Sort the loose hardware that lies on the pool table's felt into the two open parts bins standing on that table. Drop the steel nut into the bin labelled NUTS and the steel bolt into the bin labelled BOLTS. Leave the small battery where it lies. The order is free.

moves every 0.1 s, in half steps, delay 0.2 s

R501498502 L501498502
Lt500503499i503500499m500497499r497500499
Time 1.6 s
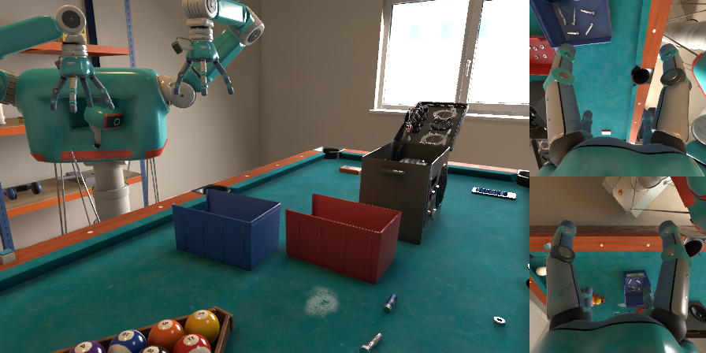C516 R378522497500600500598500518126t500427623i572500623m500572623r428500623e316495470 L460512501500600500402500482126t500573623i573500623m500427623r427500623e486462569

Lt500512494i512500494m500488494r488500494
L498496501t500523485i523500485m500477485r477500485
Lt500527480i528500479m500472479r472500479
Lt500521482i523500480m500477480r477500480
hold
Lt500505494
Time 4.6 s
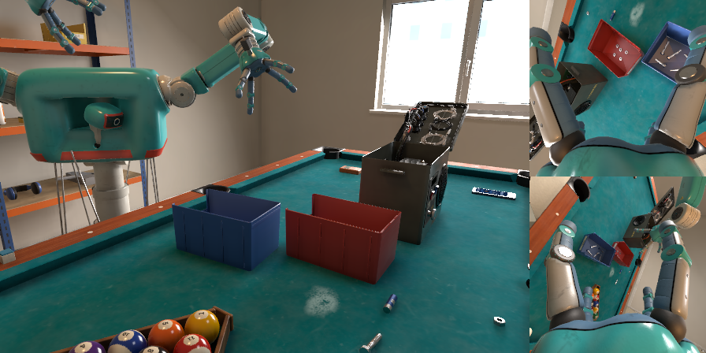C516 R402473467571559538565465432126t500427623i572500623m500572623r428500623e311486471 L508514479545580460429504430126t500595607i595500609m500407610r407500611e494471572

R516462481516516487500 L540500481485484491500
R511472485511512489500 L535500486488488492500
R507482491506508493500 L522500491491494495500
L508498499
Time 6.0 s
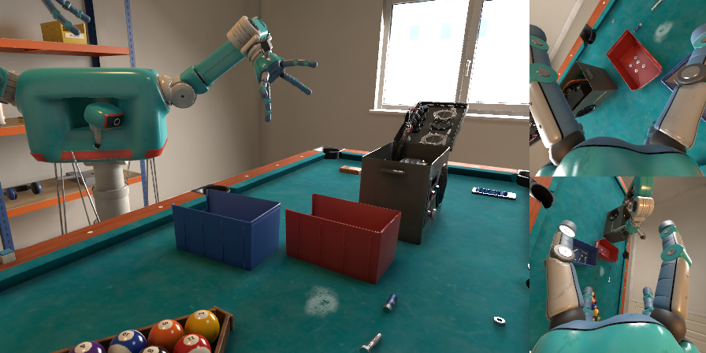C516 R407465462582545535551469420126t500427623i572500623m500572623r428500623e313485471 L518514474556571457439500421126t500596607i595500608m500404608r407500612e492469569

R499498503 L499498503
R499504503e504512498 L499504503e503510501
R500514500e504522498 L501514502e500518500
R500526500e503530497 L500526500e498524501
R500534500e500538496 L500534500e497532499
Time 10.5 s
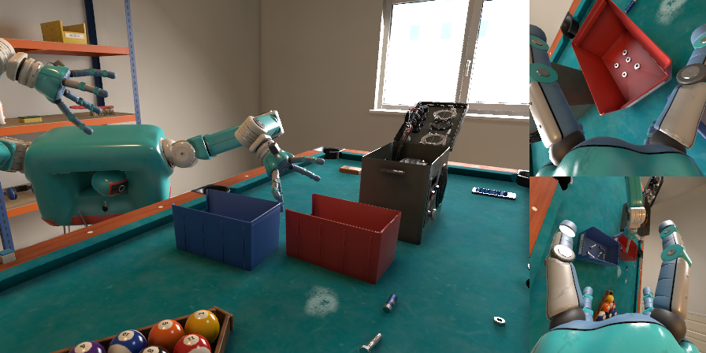C516 R407517462582546535551469420126t500427623i572500623m500572623r428500623e312542461 L529574465565559452441500419126t500596607i595500608m500404608r407500612e506550561

L522514486498500496500
L518502490498500496500
L519498494498504496500
L521498497497508499500
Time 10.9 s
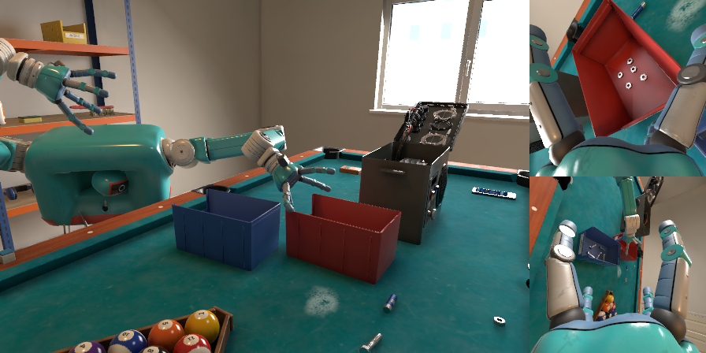C516 R407517462582545535551469420126t500427623i572500623m500572623r428500623e312542461 L534578461568555451441500419126t500596607i595500608m500404608r407500612e508556558

L521496497497508499500
L523496497499508498500r498500496
L521498497499508498500r498500496
L517498502499506498500r498500495
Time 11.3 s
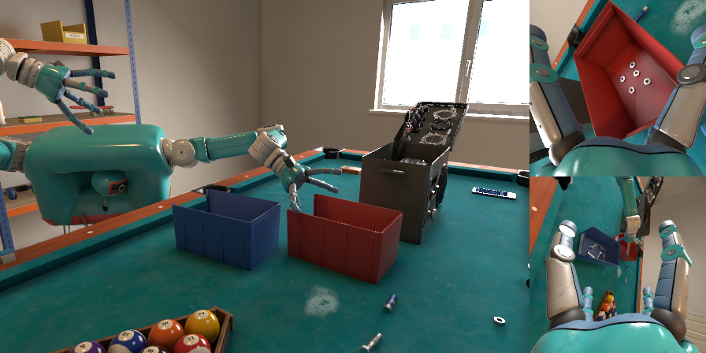C516 R407517462582545535551469420126t500427623i572500623m500572623r428500623e312542461 L539578459565554446437500423126t500596607i595500608m500404608r406500610e507555560

L501502511r498500495
L488506516r498500494
L486504512r498500496
Lr498500497
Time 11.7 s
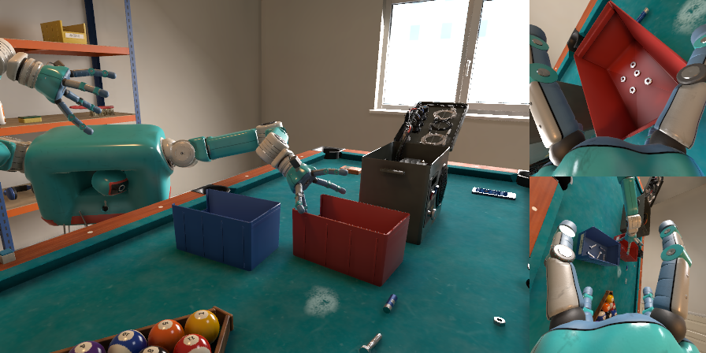C516 R407517462582545535551469420126t500427623i572500623m500572623r428500623e312542461 L541578460564553445435500424126t500596607i595500608m500404608r405500610e506550563

Lr499500498
hold
L497498504
L492506507502498504500
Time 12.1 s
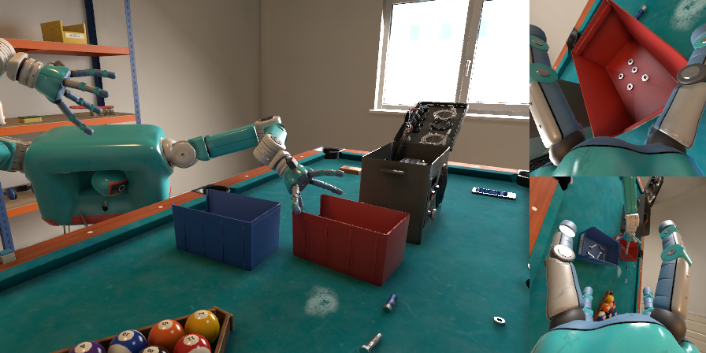C516 R407517462582545535551469420126t500427623i572500623m500572623r428500623e312542461 L539579461564553444435500424126t500596607i595500608m500404608r406500611e506548563

L485516510504498507500
L482522512507496508500
L480522513507496508500t500497503i498500502m500503502r491500491
L482520512507498508500r499500499
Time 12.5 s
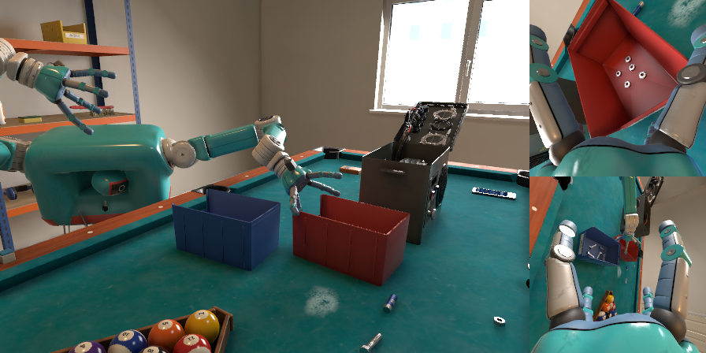C516 R407517462582545535551469420126t500427623i572500623m500572623r428500623e312542461 L537582463563556446436500424126t500596607i595500608m500404608r407500611e506548563

L485514510506498506500r500500499
L490506507r502500501
Lt500497502i495500503m500505504r494500494
Lt500500499i499500500m500499500r489500490
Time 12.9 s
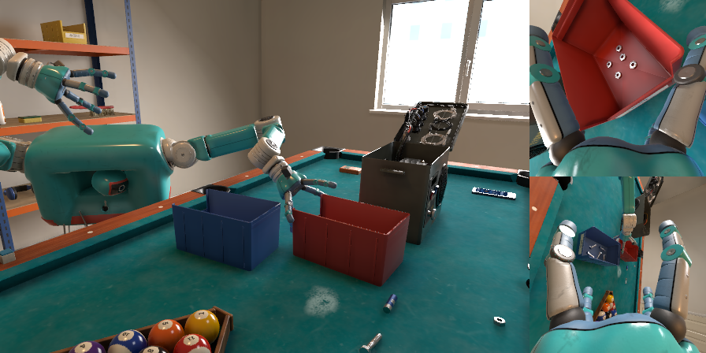C516 R407517462582545535551469420126t500427623i572500623m500572623r428500623e312542461 L533586465561561450437500422126t500593610i594500610m500407610r408500612e506549563

Lt500496503i496500502m500504502r498500497
Lt500495504i492500505m500506504r501500500
Lt500496504i496500503m500509506r504500502
Lt500495504i495500503m500504503r501500499
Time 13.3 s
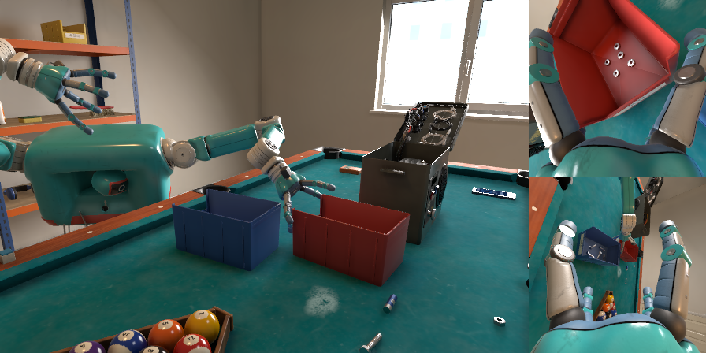C516 R407517462582545535551469420126t500427623i572500623m500572623r428500623e312542461 L533586465561562450437500422126t500591611i590500612m500409612r405500609e506548564

Lt500495504i496500503m500504503r498500497
Lr497500496
Lm500502501
Lt500499500r494500494
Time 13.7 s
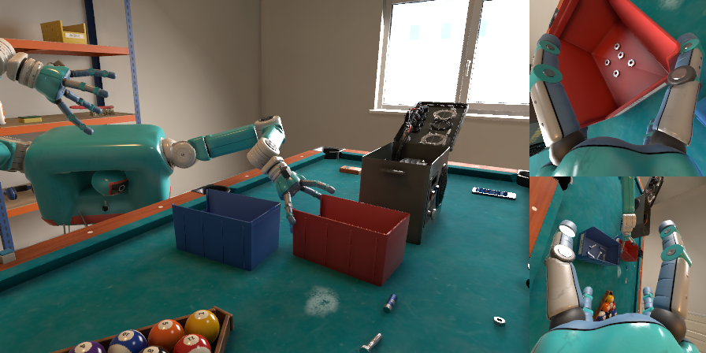C516 R407517462582545535551469420126t500427623i572500623m500572623r428500623e312542461 L533586465561561450437500422126t500585616i584500616m500415616r410500614e506548564

Lt500493503i491500504m500511505r492500492
Lt500486506i481500507m500521508r499500499
Lt500482507i474500508m500528509r506500504
Lt500483507i478500506
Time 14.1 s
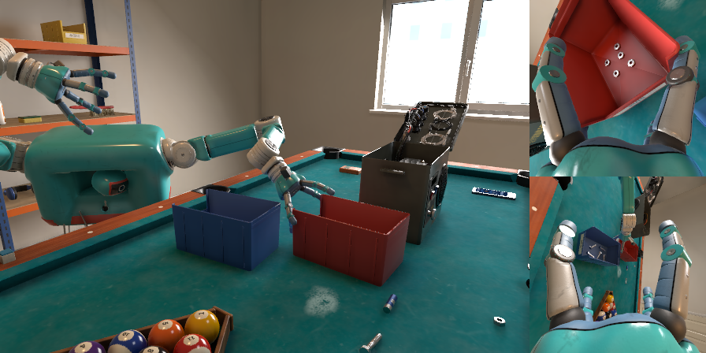C516 R407517462582545535551469420126t500427623i572500623m500572623r428500623e312542461 L533586465561561450437500422126t500582617i576500620m500419618r408500612e506548564

Lt500482507i484500504m500526509r506500504
Li491500502r503500502
Lm500524508r501500500
Lt500486506i502500500m500521508r496500497
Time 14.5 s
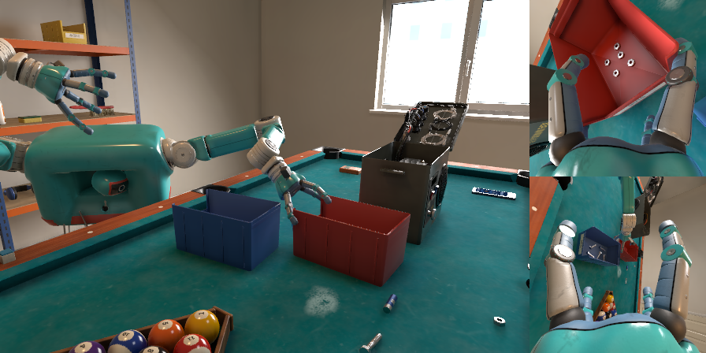C516 R407517462582545535551469420126t500427623i572500623m500572623r428500623e312542461 L533586465561561450437500422126t500580618i554500627m500421618r419500620e506548564

L504492503495498496500t500490504i510500498m500515506r490500492
L505484504492498489500t500493503i515500497m500510505r485500489
L505480504488500486500t500494503i516500496m500507504r484500488
L502478504488500486500t500495503i514500496m500505503r486500488
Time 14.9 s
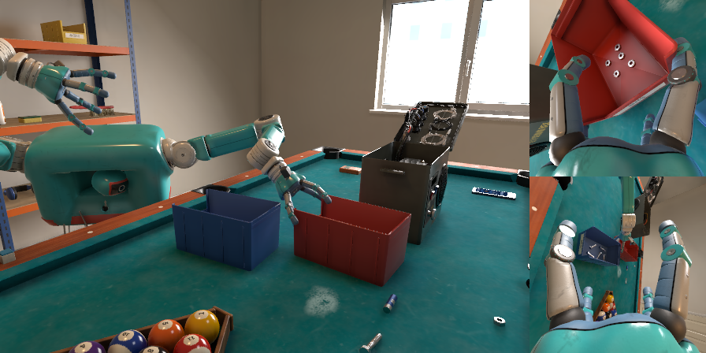C516 R407518462582546535551469420126t500427623i572500623m500572623r428500623e312542461 L534585465564558449438500422126t500582618i560500626m500420618r415500618e505546564

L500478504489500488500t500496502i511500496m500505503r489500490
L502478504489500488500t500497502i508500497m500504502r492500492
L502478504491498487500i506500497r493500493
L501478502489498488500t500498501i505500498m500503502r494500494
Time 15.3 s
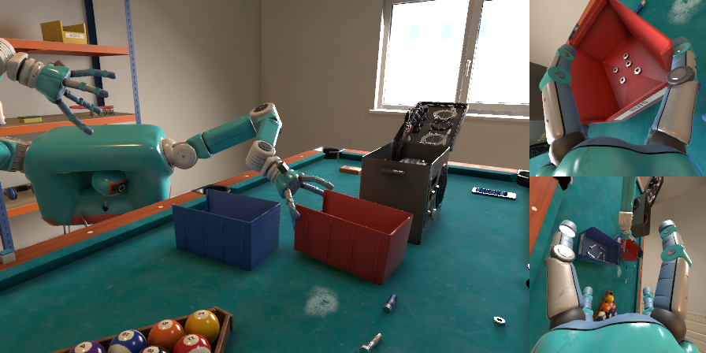C516 R407517462582545535551469420126t500427623i572500623m500572623r428500623e312542461 L535581465569546444437500422126t500581618i574500621m500418618r404500608e501536565

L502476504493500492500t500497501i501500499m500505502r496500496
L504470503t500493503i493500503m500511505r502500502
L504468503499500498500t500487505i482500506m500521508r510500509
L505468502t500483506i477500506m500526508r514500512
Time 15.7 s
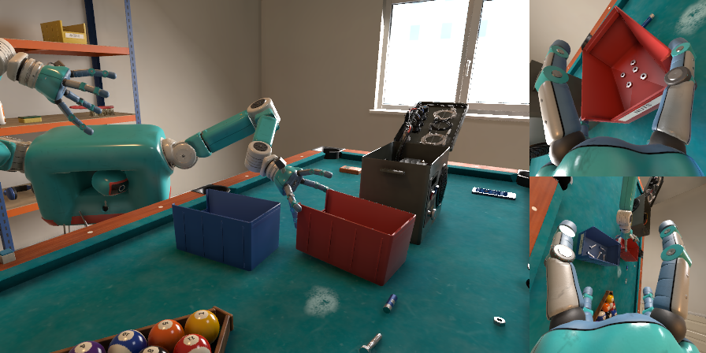C516 R407517462582545535551469420126t500427623i572500623m500572623r428500623e312542461 L535576465572540442437500422126t500580618i577500620m500420618r399500604e500533565

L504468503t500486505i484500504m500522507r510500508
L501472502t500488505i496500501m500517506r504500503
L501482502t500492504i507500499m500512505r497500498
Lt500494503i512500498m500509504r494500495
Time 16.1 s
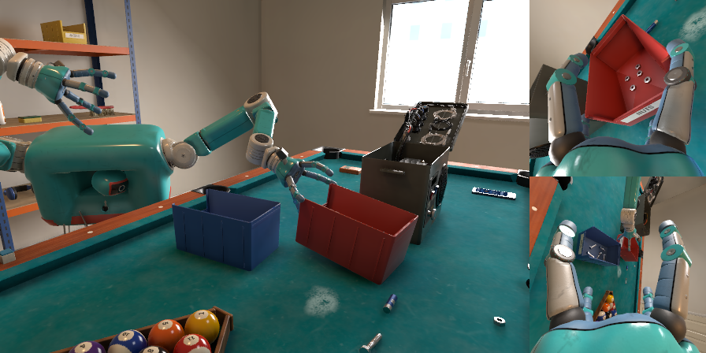C516 R407517462582545535551469420126t500427623i572500623m500572623r428500623e312542461 L536571465572539442437500422126t500579619i557500626m500421619r411500614e497529566

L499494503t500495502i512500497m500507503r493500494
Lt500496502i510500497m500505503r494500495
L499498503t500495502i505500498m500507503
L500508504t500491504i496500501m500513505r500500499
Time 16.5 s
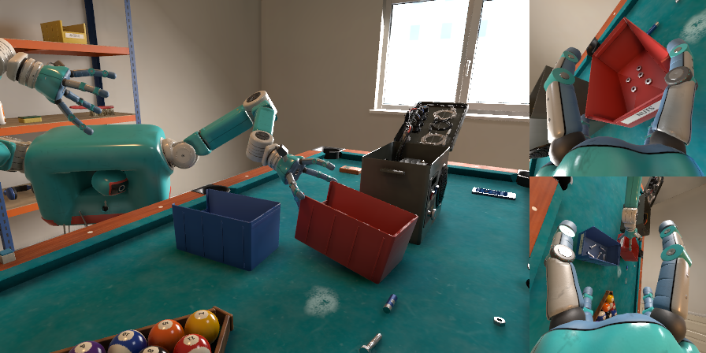C516 R407517462582545535551469420126t500427623i572500623m500572623r428500623e312542461 L536570465572539442437500422126t500580619i570500624m500420619r406500611e497528566

L501518506501502502500t500487505i487500503m500520507r507500505
L502522508502502504500r508500506
L499522507502502504500t500485506i489500503m500521508r508500506
L501524506501502502500r506500505
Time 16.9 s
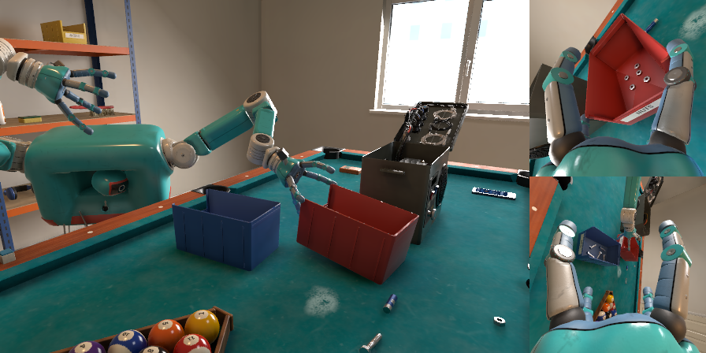C516 R407517462582545535551469420126t500427623i572500623m500572623r428500623e312542461 L537573466571540442437500423126t500579619i562500625m500421619r409500612e497529566

L501520506501502502500i496500501
L501516506501502502500
L500508504t500489504i496500502m500520506r506500503
L502506504t500491502i493500501m500514502r509500503
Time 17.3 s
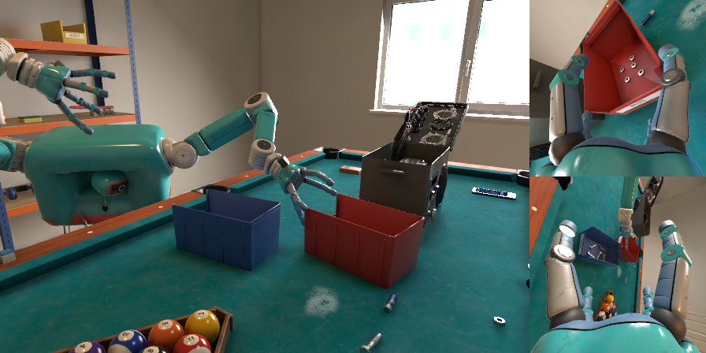C516 R407517462582545535551469420126t500427623i572500623m500572623r428500623e312542461 L537578467569542441435500424118t500567624i557500627m500436626r414500617e498530566

Lt500510497i518500495m500486495r511500505
Lt500513495
Lt500515495m500481495
Lt500504498i509500497
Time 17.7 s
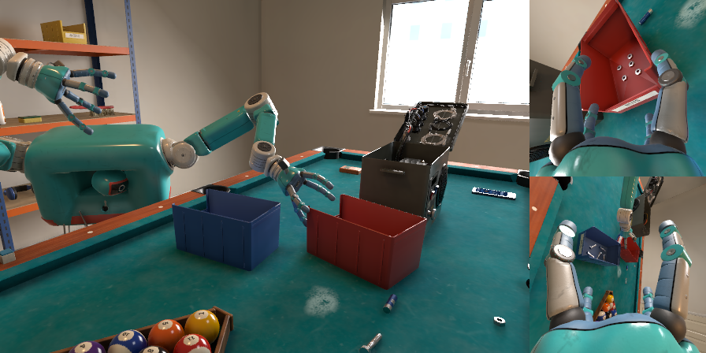C516 R407517462582545535551469420126t500427623i572500623m500572623r428500623e312542461 L537579467569542441435500424123t500571624i565500625m500435625r424500621e498530566

Le506510503
Lt500497501e511520508
Le514526508
L497498499
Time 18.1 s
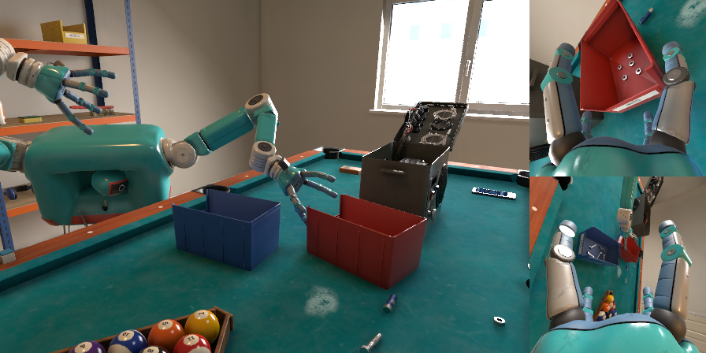C516 R407517462582545535551469420126t500427623i572500623m500572623r428500623e312542461 L537579467569542441436500424126t500575622i574500622m500426622r426500622e499532567

Le509518504
Le507518505
hold
L498496501e506512503
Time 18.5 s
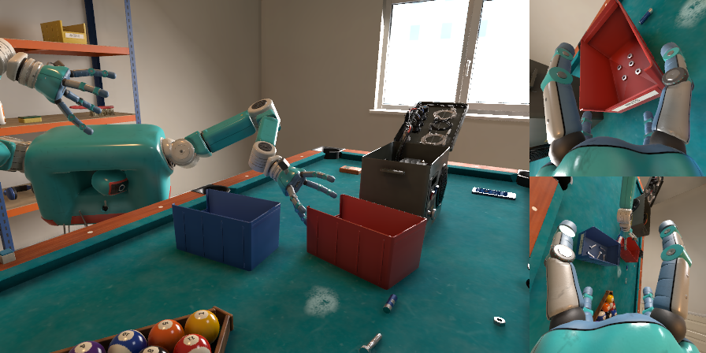C516 R407518462582546535551469420126t500427623i572500623m500572623r428500623e312542461 L537580467569542441435500424126t500574622i574500622m500426622r426500622e501536568

Le507514505
hold
hold
Le504508503
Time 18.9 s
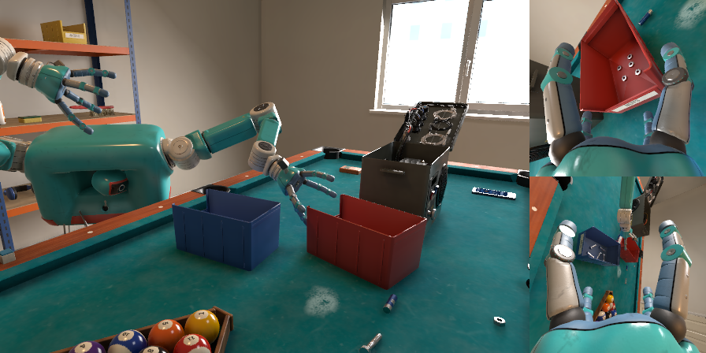C516 R407517462582545535551469420126t500427623i572500623m500572623r428500623e312542461 L537579467569542441436500424126t500574622i574500622m500426622r426500622e502538568

L500496500
L497496499500502500500
Le503508505
hold
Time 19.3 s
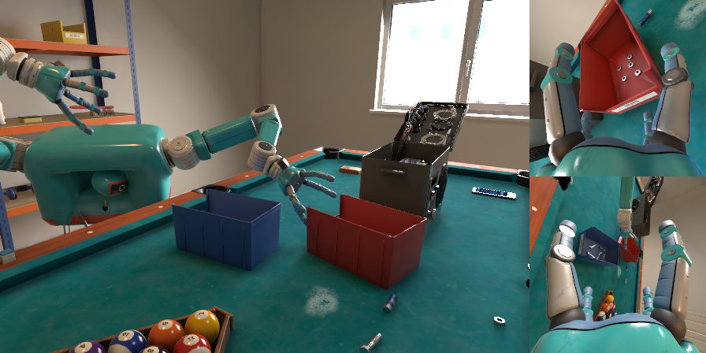C516 R407517462582545535551469420126t500427623i572500623m500572623r428500623e312542461 L537580467569542441435500424126t500574622i574500622m500426622r426500622e503540569

L499494498
hold
hold
L504488507504504503500t500501499i502500499m500499499r498500499
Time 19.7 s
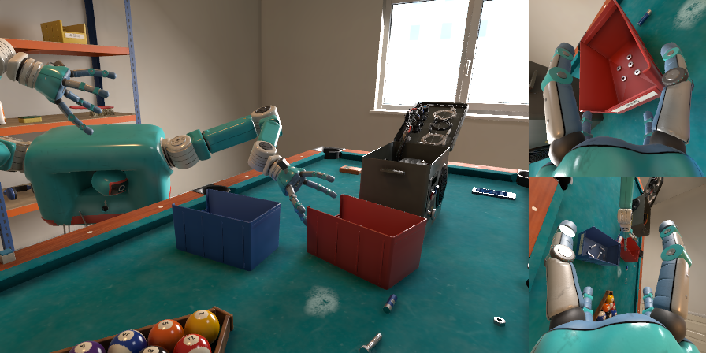C516 R407517462582545535551469420126t500427623i572500623m500572623r428500623e312542461 L537579467569542441435500424126t500574622i574500622m500426622r426500622e503541569

L506478511508510507500t500510494i510500494m500490494r490500494
L509470513510514510500t500518488i519500488m500481488r481500488
L515466510512516514500t500521485i522500485m500478485r478500485
L528466496516514516500
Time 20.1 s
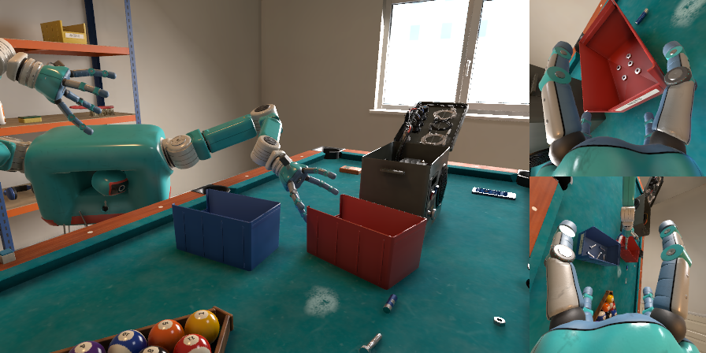C516 R407517462582545535551469420126t500427623i572500623m500572623r428500623e312542461 L538576469563548440431500428126t500582617i581500618m500419618r419500618e502539572

L540472481519510519500
L543488463522506520500
L544498451525502521500
L545504448525500521500
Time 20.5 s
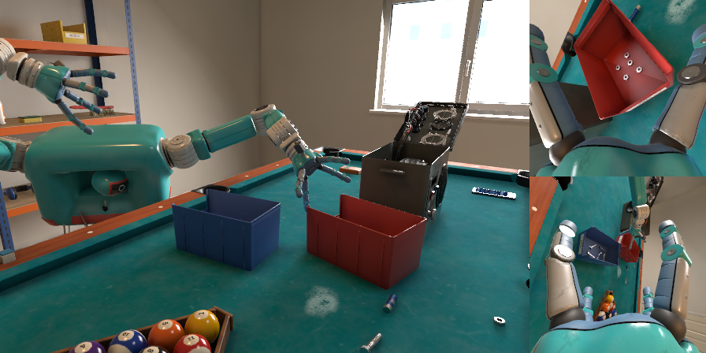C516 R407517462582545535551469420126t500427623i572500623m500572623r428500623e312542461 L546572465551564443426500433126t500597606i597500607m500403607r404500608e504541566

L544506451525500521500
L541514457522500520500
L535524463520500516500
L525530475517500514500
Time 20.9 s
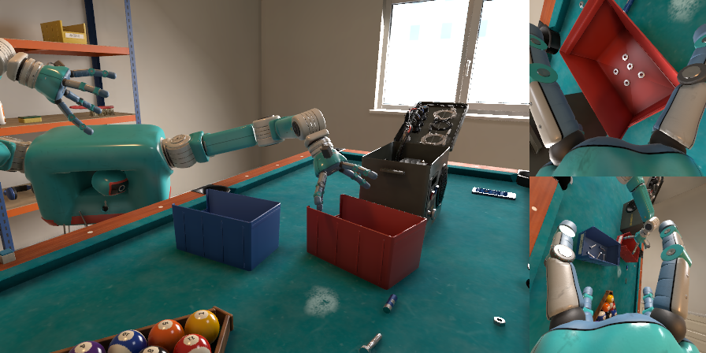C516 R407517462582545535551469420126t500427623i572500623m500572623r428500623e312542461 L555576453537583458425499434126t500597606i597500607m500403607r404500608e504547542

L517530486515500510500
L512522493510498506500
L509516495507498505500
hold
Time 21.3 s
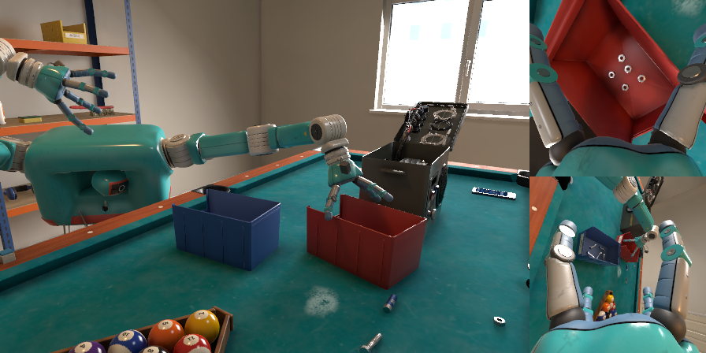C516 R407517462582545535551469420126t500427623i572500623m500572623r428500623e312542461 L558582450530589465425500434126t500597606i597500607m500403607r404500608e499550525

hold
L501496502
hold
hold
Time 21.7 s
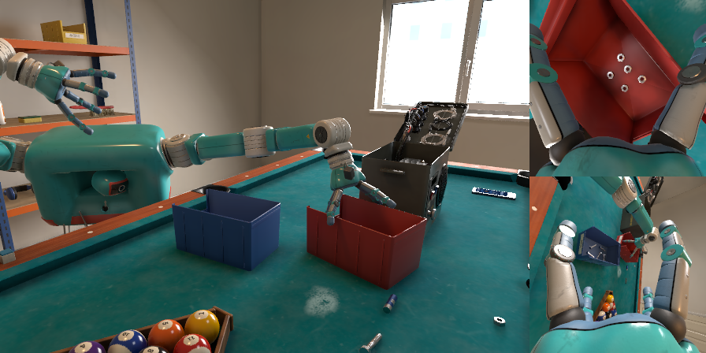C516 R407517462582545535551469420126t500427623i572500623m500572623r428500623e312542461 L559583450529590467425500434126t500597606i597500607m500403607r404500608e497551521

L502502504t500496503i495500503m500505503r505500503
L503506505t500488509i487500509m500513509r513500509
Li487500509
Lt500490508i488500508m500512508r512500508
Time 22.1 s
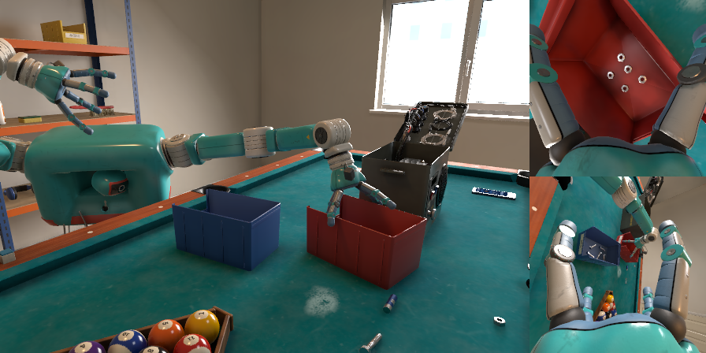C516 R407517462582545535551469420126t500427623i572500623m500572623r428500623e312542461 L559584450529590467425500433126t500593609i593500610m500408611r408500611e497551522

Lt500489508i488500508m500497498r512500508
Lt500499500i497500501m500503501r503500501
Lt500497501i495500502m500509505r505500502
Lt500500499i497500501m500513508r503500501
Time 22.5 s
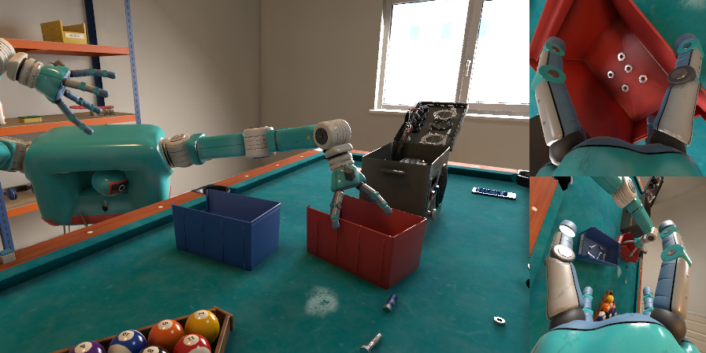C516 R407517462582545535551469420126t500427623i572500623m500572623r428500623e312542461 L559584450529590467425500434126t500585616i580500619m500409612r421500619e497551522

Lt500496502i494500503m500514508r506500503
Lt500496503m500511507
Lm500509505
Lt500496503i498500501r502500501
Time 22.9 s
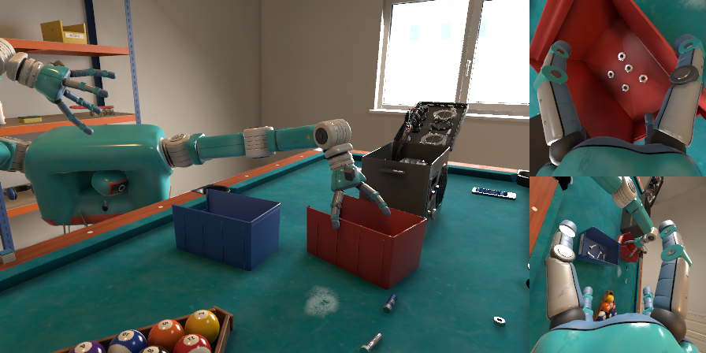C516 R407517462582545535551469420126t500427623i572500623m500572623r428500623e312542461 L559584450530590467425500433126t500585615i574500621m500414615r426500621e497551522

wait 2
L490500510502500504500
L478498523506500506500
L472496536508500507500
L469496544509500509500
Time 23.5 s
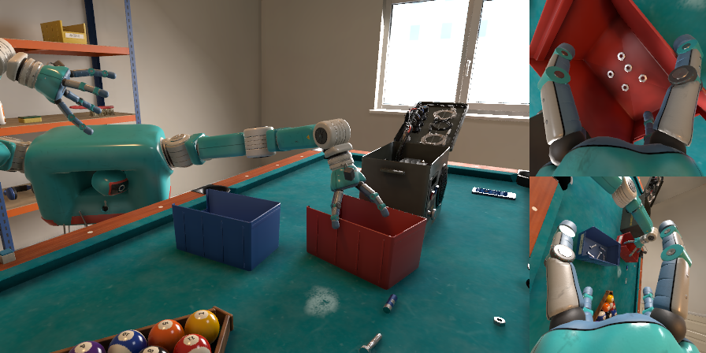C516 R407518462582545535551469420126t500427623i572500623m500572623r428500623e312542461 L558584451528590468425500434126t500585616i574500622m500414615r427500622e499551525

L466496550511502512500
L462496555514504513500
L458498557514504513500
L457498560516504512500
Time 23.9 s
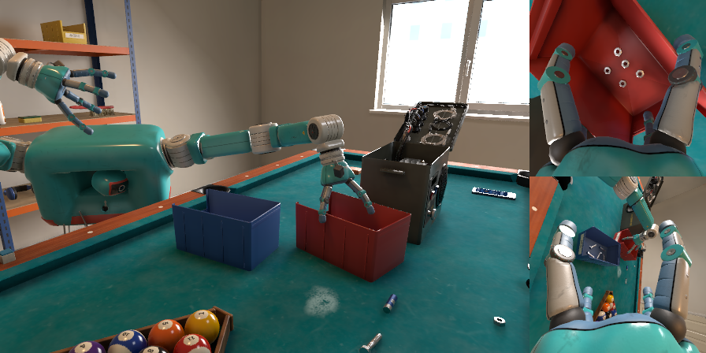C516 R407517462582545535551469420126t500427623i572500623m500572623r428500623e312542461 L551584461521594475425500434126t500585616i573500622m500417616r427500622e503549536

L458498561516504512500
L459498559514502513500
L460500560514500513500
L462500560513500511500
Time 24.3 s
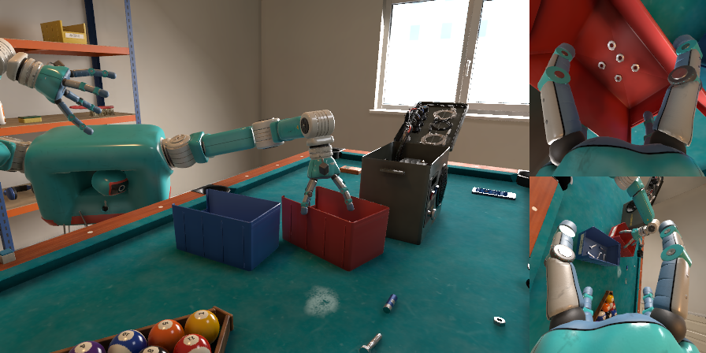C516 R407517462582545535551469420126t500427623i572500623m500572623r428500623e312542461 L541583473512598485423500436126t500584616i573500622m500417616r427500622e505546546

L463500561513496511500
L464500563510494510500
L464500563509492509500
L467500561509490509500
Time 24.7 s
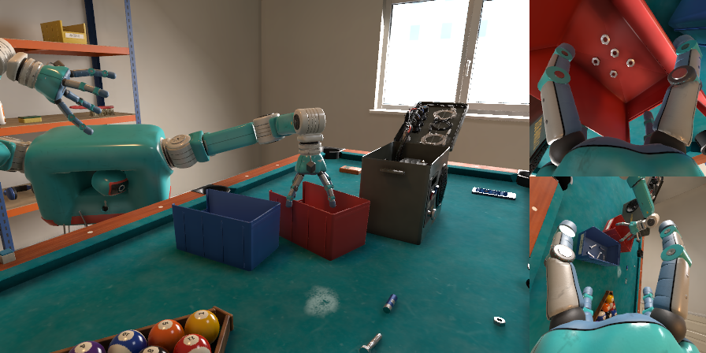C516 R407517462582545535551469420126t500427623i572500623m500572623r428500623e312542461 L532584488504600495424500435126t500584616i573500622m500417616r427500622e505544557

L475500546506482506500
L485500526502472504500
L489500517501468502500
L492500515500466500500t500495503m500504503
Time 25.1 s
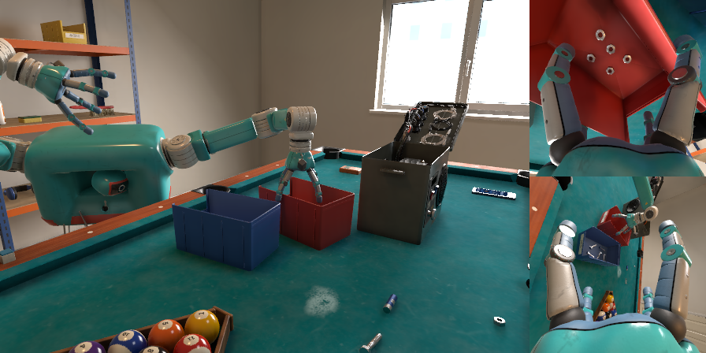C516 R407517462582545535551469420126t500427623i572500623m500572623r428500623e312542461 L526583497500600500431500427126t500584616i573500622m500417616r427500622e504541565

L493500517500464500500
L493500517498464501500
L492502515497464499500
L492502515499464498500
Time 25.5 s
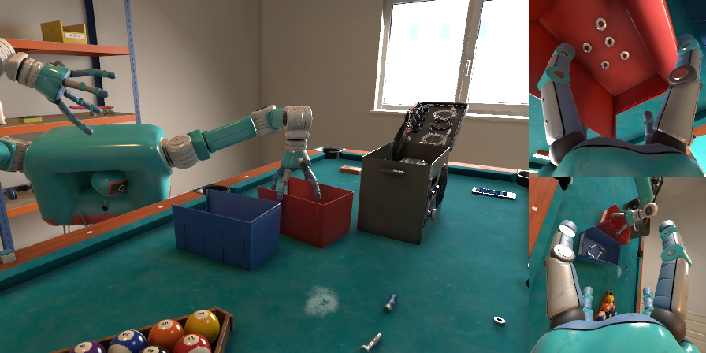C516 R407517462582545535551469420126t500427623i572500623m500572623r428500623e312542461 L524583501500600500453500412126t500585616i573500622m500414615r427500622e503539569

L493500513500464500500
L496500509500462500500t500495503m500509505
L496502505498462501500
L498502501498464501500
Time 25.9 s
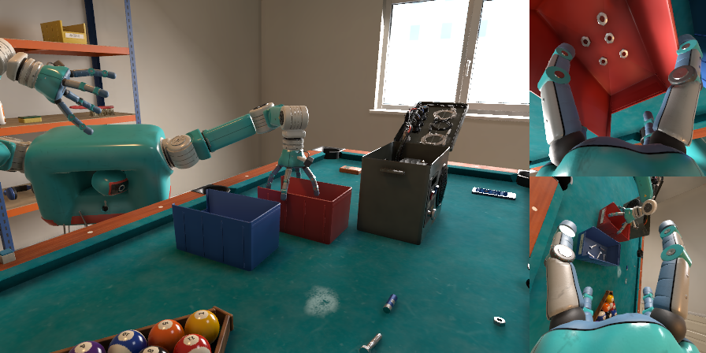C516 R407517462582545535551469420126t500427623i572500623m500572623r428500623e312542461 L522583504500600500477500403126t500585616i573500622m500413615r427500622e501538572

L500500500500466500500
L500500500499468498500
L500502500499470498500
L500502500500474500500
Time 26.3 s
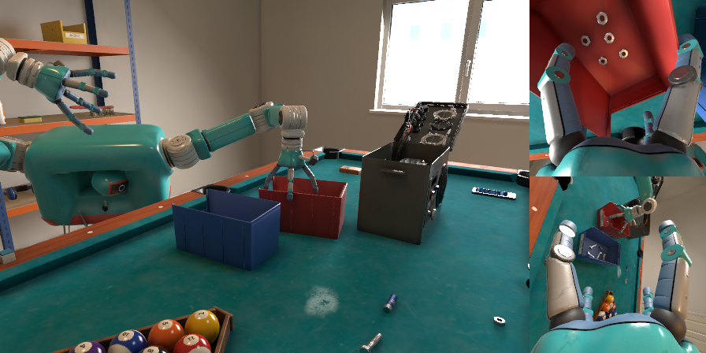C516 R407517462582545535551469420126t500427623i572500623m500572623r428500623e312542461 L521583504500600500498500400126t500585615i573500622m500414615r427500622e501537573

L501500497500480500500
L501500497500482500500
hold
hold
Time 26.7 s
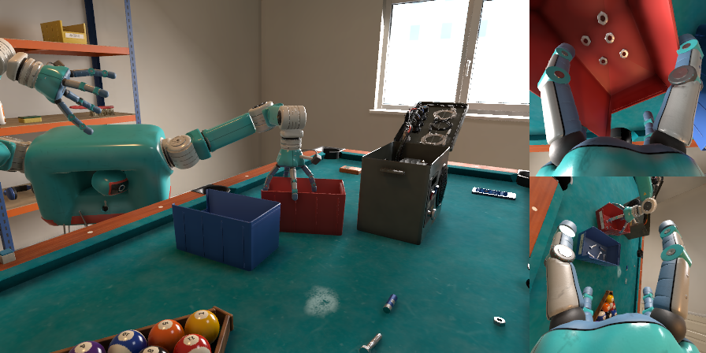C516 R407517462582545535551469420126t500427623i572500623m500572623r428500623e312542461 L521583504500600500513500401126t500585615i573500622m500414615r427500622e501537573

hold
L502502499500490500500
L503502496500484500500
L502502495499478498500
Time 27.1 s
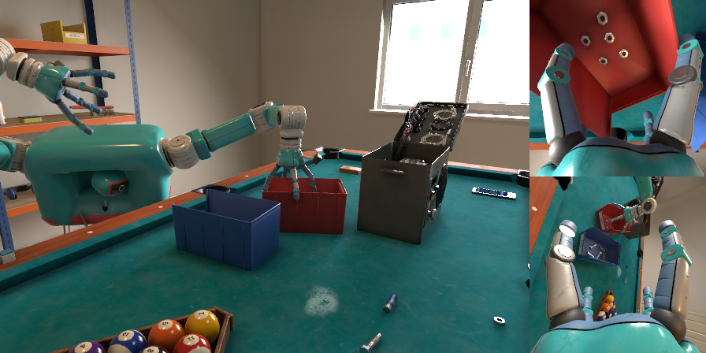C516 R407517462582545535551469420126t500427623i572500623m500572623r428500623e312542461 L521583504500600500517500401126t500585615i573500622m500414615r427500622e501537573

L502500492499474498500
L501500490500470500500
L500502488500468500500
L501502490500466500500
